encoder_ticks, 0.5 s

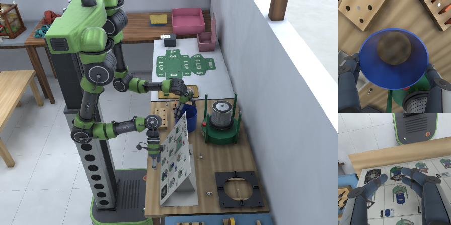R joints -1 -29 131 -41 -102 -93, 269 -289 150, 0 0 -100, 8 100 0, 30, tips 0 -24 145, 12 23 146, -12 22 146. L joints -23 -5 109 -34 -83 -121, 454 132 131, 0 0 -100, 79 62 0, 126, tips 0 76 144, 12 -78 144, -12 -78 144. Torso joints 727. Base. Camera 355 -1271 1327, 0 76 -65, 100 -3 -4
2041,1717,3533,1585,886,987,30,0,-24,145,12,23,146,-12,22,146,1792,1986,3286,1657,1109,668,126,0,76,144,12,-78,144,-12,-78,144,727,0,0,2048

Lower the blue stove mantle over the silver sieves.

2041,1717,3533,1585,886,987,30,0,-24,145,12,23,146,-12,23,146,1791,1988,3305,1659,1091,656,122,0,51,151,12,-57,151,-12,-55,151,728,0,0,2048
